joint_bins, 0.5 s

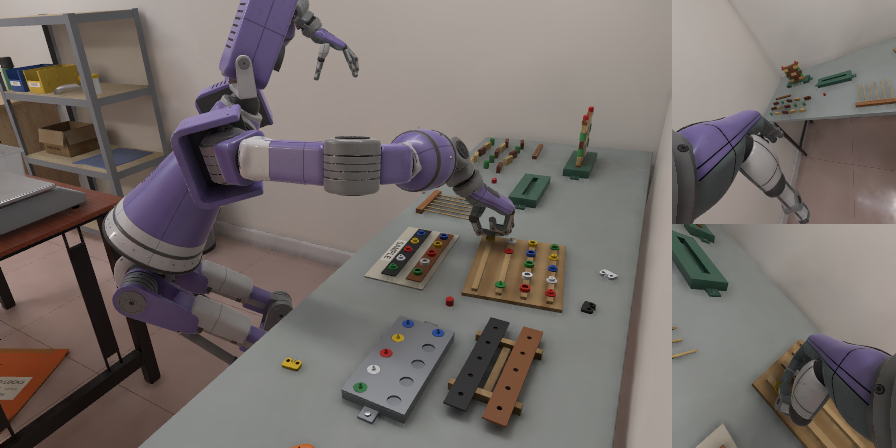R joints 136 50 -110 95 60 -60 71, 644 -254 21, 0 0 -100, 97 -25 0, 0, tips 17 38 107, 19 52 108, 6 44 69, -10 40 62. L joints 52 101 31 118 104 -94 33, 391 349 309, 0 0 -100, -100 0 0, 96, tips 15 12 123, 21 -106 124, 4 -106 125, -13 -107 122. Torso joints 263. Camera 202 -1178 541, 9 90 -43, 99 -13 -6

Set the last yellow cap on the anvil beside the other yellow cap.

142 162 128 154 132 119 110 0 128 129 127 128 128 128 128 128 128 128 129 127 128 126 127 130 126 128 129 255 128 128 128 128 128 128 128 128 128 128 128 128 131
